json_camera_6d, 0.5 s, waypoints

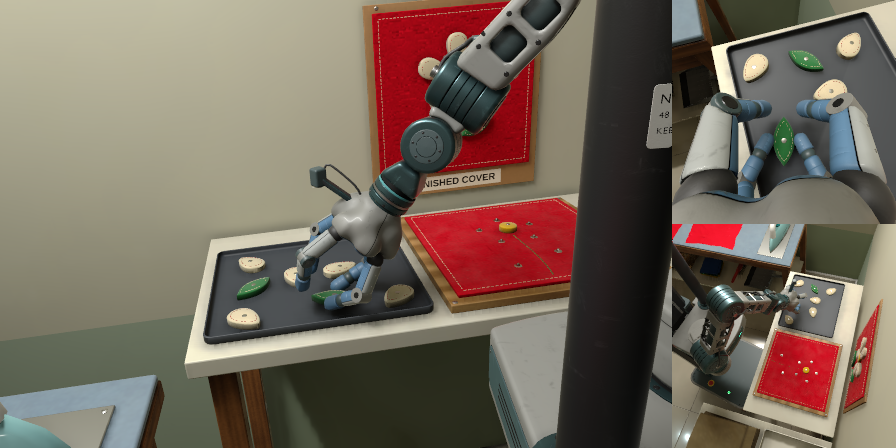R -19 87 799, -55 73 41, 70 12 70, 50, tips 0 -35 156, 35 0 157, 0 34 157, -34 0 157. Camera 409, -8 -92 -38
{"arm": {"position": [-0.019, 0.087, 0.799], "rotation": [-0.461, -0.674, 0.577, 0.699, 0.125, 0.704], "gripper": 0.050, "thumb": [0.000, -0.035, 0.156], "index": [0.035, 0.000, 0.157], "middle": [0.000, 0.034, 0.157], "ring": [-0.034, 0.000, 0.157]}}

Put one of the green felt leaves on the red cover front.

{"arm": {"position": [0.037, 0.044, 0.788], "rotation": [-0.434, -0.682, 0.588, 0.718, 0.132, 0.684], "gripper": 0.048, "thumb": [0.000, -0.034, 0.156], "index": [0.035, 0.000, 0.157], "middle": [0.000, 0.033, 0.157], "ring": [-0.033, 0.000, 0.157]}}
